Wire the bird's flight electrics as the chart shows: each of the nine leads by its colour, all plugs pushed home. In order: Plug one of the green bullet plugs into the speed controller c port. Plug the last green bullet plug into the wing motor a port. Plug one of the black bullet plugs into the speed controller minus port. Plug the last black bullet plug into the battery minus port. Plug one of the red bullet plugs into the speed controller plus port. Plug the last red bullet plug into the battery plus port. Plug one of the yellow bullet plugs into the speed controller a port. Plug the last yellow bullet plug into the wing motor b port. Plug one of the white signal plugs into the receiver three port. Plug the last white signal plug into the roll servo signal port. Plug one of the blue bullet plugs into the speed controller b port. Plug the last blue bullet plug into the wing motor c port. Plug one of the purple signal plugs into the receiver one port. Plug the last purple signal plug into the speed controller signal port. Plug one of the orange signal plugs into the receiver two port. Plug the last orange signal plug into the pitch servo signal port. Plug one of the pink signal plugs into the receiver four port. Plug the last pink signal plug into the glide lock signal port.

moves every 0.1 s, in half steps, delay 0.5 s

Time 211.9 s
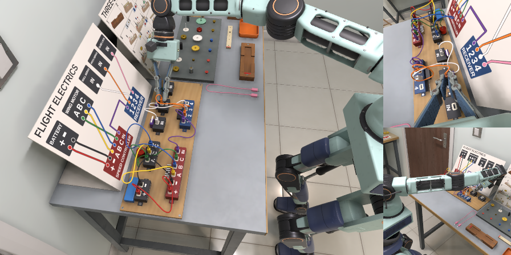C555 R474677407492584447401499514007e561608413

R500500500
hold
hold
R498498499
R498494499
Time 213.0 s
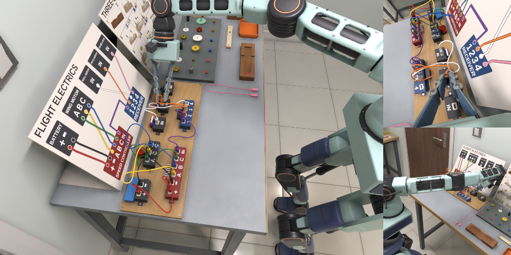C555 R474677407492585448401500514013e562607414

hold
hold
hold
R500504500
R500508500
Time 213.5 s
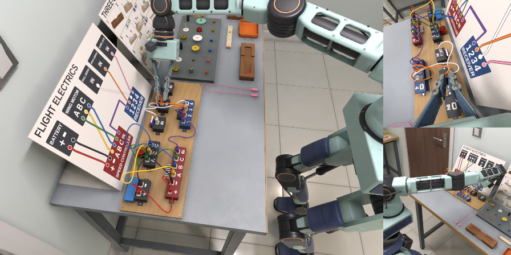C555 R474677407492585448401500514008e562607414

R500512500
R500514500
hold
hold
R500508500
R500504500
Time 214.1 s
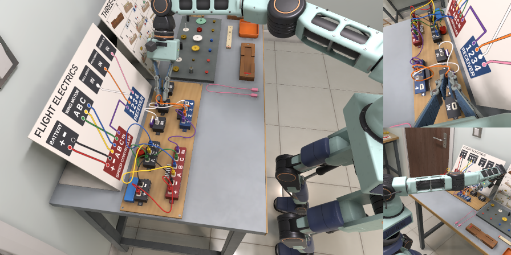C555 R474677407492585447401499514007e562607414

R500500500
R500498500
hold
hold
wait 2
R502496501
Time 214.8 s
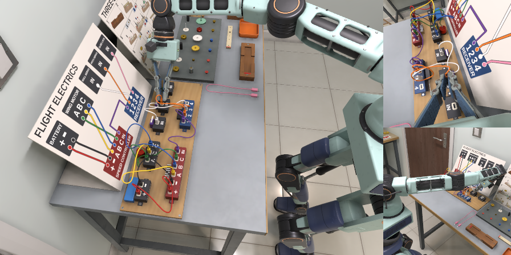C555 R474677407492585448401500514007e562607414

hold
hold
R502496501498500499510
R502496501498498499506e500510496
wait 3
R499504497
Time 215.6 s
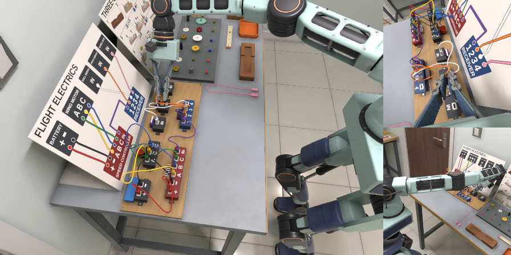C555 R474677407492585448401499514007e562606414

R498502499
R499494502
R502484505
R503474508
R505466509500502500511
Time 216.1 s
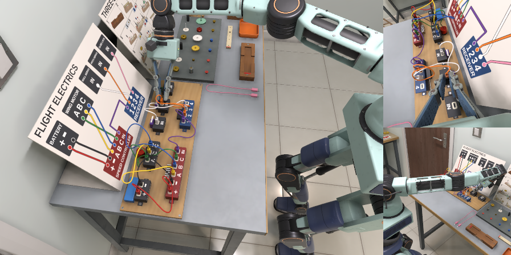C555 R474676407493585447401500513013e562608414

R511456505503502499500
R521448503504504495500
R530452503509512486500
R539462502514518480500
R541470501515520476500
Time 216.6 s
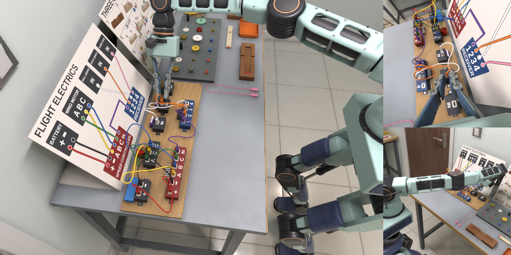C555 R474673408493585447401500513013e561607413

R545474503515520476500
R547480504516520474500e523458502
R548484505518522475500
R547488504516522474500
R548490505516520474500
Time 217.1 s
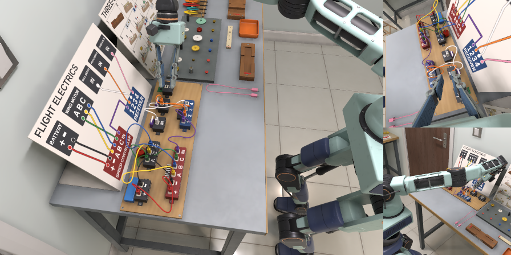C555 R481661409496589454403507522024e569594419

R548494505516520474500
R548494505518520475500
R549496503515520476500
R549500503515520476500
R549502507518522475500
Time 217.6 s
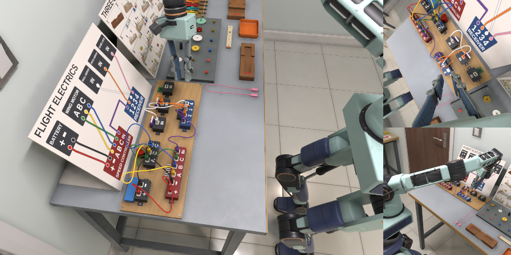C555 R494656410509595469413523544024e574581419

R548504507518522475500e495490491
R548504505516520474500e494498493
R548508505516520474500
R548508507516522474500
R548510507518522475500
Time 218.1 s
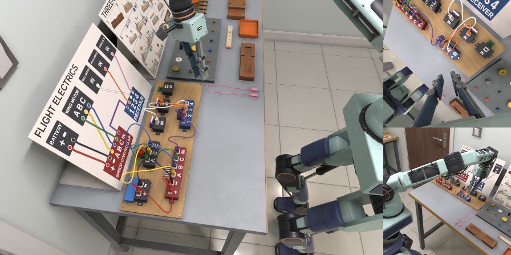C555 R507655412525595480430532564024e576573416

R548512507518520475500
R546514506515520476500
R546516506515522476500
R547518508518522475500
R545520508518520475500e488522503
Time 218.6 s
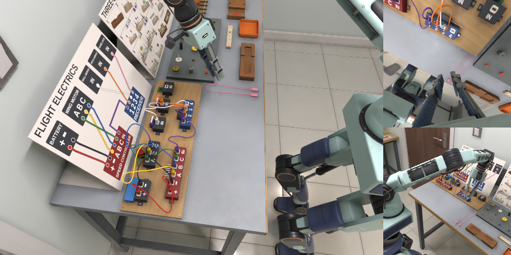C555 R520657413544589488453533582024e574571414

R546522506516520474500
R545526508515520476500
R541530506517522477500
R541532508518522475500
R536534508518520475500
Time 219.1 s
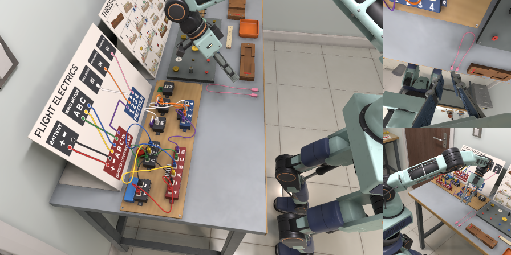C555 R533661415561579492479526594024e572572412

R532540506515520476500
R527546504515520478500
R518544504511512485500e476538489
R510540502505506494500e481526489
R504524502503502499500
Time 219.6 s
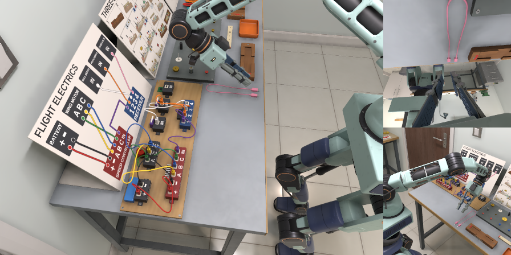C555 R545668417576565489503513599024e568580413

hold
hold
hold
R505512498500498500493
R508522497497498501500
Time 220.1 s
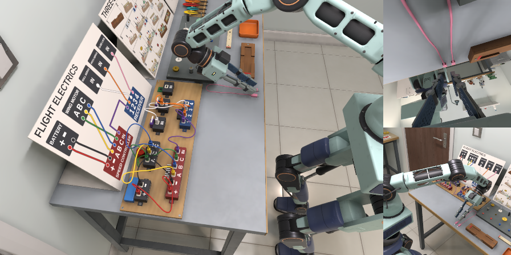C555 R551680418583553484518500598024e562591412

R505522498
R504518500
R503516499
R501512498
hold
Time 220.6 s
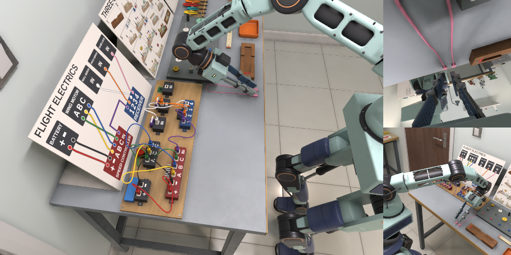C555 R552682419583553485518499598022e562592412

R500502500
R500500500500500500483
hold
hold
hold
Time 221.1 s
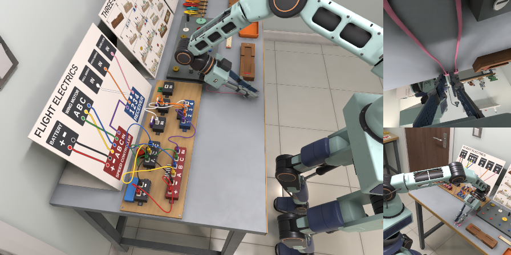C555 R553687418583553485518500598017e562595412

hold
hold
hold
hold
R500502500
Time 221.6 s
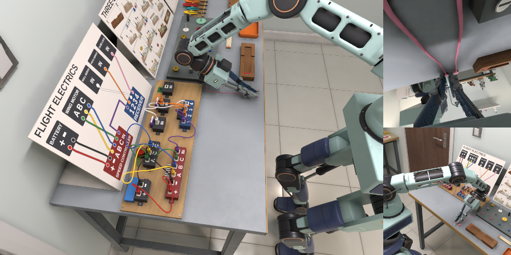C555 R553687418583553485518500598011e562595412

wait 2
R492478498502500510500
R485454495504500520500
R477444494504500528500
R468450492505500533500
R460456491506500536500e545418499
R458460487506500536500e544428496
R458466487506500536500e541434492
R457472489506500536500
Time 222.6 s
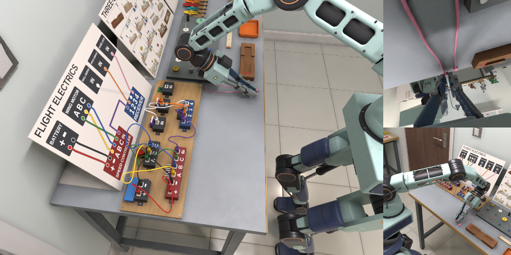C555 R551682418579559486517500599011e564587412

R457474489506500536500
R457478489504500535500
R455480488506498536500
R456482486506498536500
R456486486506500536500
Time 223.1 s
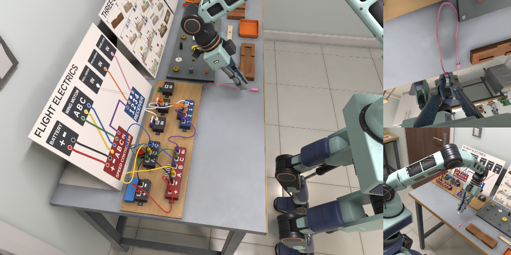C555 R541671415556582491516500599011e575566411

R457488489506500536500
R455490488505500537500e539468492
R456492486505500537500
R455496488506498536500
R456500486506498536500
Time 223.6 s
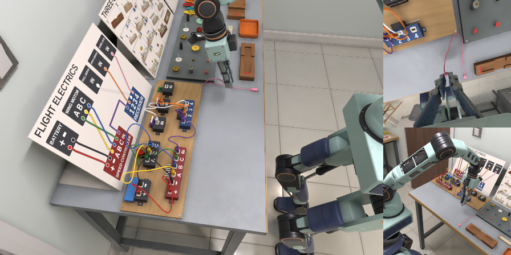C555 R529665411526597496515500599011e586551407

R455504488506500536500
R457506489506500536500
R456512486507498536500
R459518488507500536500
R467520489504500528500
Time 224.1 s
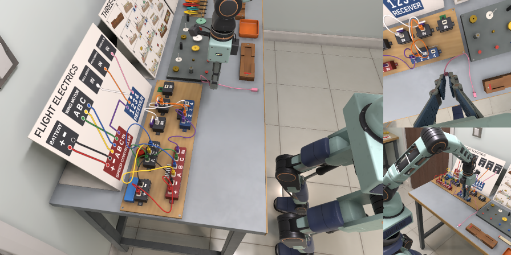C555 R517663408492600501515500599011e595543403

R477522492502498521500
R484526492502500514500
R485522495503500512500
R486524498503500508500e443508436
R493528501503500503500e452516460
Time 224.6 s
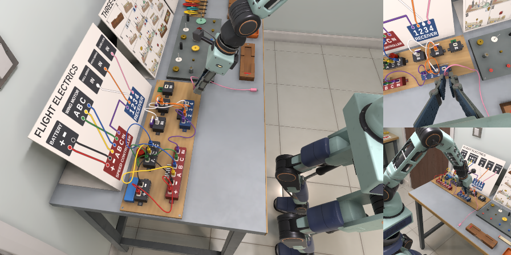C555 R505665404460591507514499599011e594538396

R497520503e473512481
R499506502
hold
hold
hold
